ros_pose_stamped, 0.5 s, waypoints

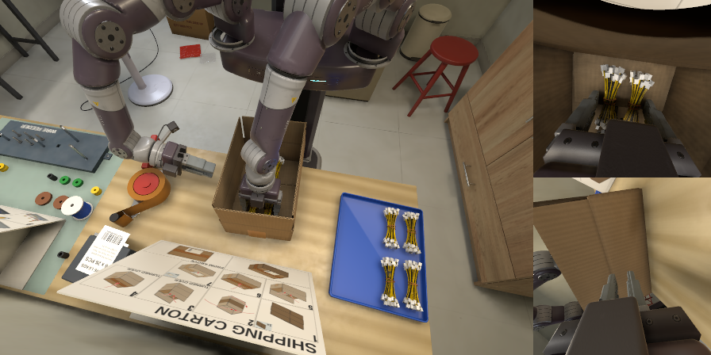R 404 -185 97, -2 94 -33, -2 -33 -94, 20. L 463 -28 33, 14 0 -99, 1 -100 0, 80. Base. Camera 710 46 680, -47 -11 -88, -20 98 -1
right_pose: {position: {x: 0.4043, y: -0.1847, z: 0.0969}, orientation: {x: -0.816, y: 0.003, z: 0.015, w: 0.578}}
right_gripper: {position: 0.0202}
left_pose: {position: {x: 0.4628, y: -0.0284, z: 0.0329}, orientation: {x: -0.998, y: -0.003, z: -0.069, w: 0.001}}
left_gripper: {position: 0.0803}
base: {forward: 0.0000, left: 0.0000, turn_left: 0.000}

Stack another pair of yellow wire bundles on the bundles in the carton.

right_pose: {position: {x: 0.4043, y: -0.1849, z: 0.0968}, orientation: {x: -0.816, y: 0.002, z: 0.015, w: 0.578}}
left_pose: {position: {x: 0.4630, y: -0.0283, z: 0.0587}, orientation: {x: -0.998, y: -0.003, z: -0.069, w: 0.001}}
base: {forward: 0.0001, left: -0.0001, turn_left: 0.000}
